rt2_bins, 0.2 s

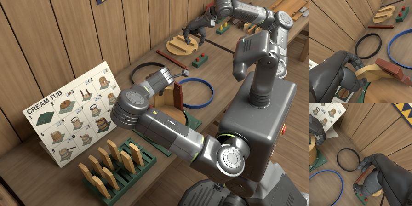R 401 -331 302, 0 0 -100, 99 16 0, 40, tips 15 20 124, 24 74 126, 6 74 125, -10 40 66, -22 39 59. L 455 -99 161, 5 -4 -100, -76 65 -7, 25, tips 15 -27 124, 24 -67 125, 6 -67 125, -10 -40 58, -22 -41 52. Base. Camera -66 707 1146, 38 -55 -74, -85 -53 -4

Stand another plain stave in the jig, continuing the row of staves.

0 128 128 128 128 128 128 150 128 128 128 128 128 128 128 128 128 128 128 128 128 128 128 128 128 129 128 128 128 182 128 128 128 128 128 128 128 128 128 128 128 129 128 128 131 128 128 128
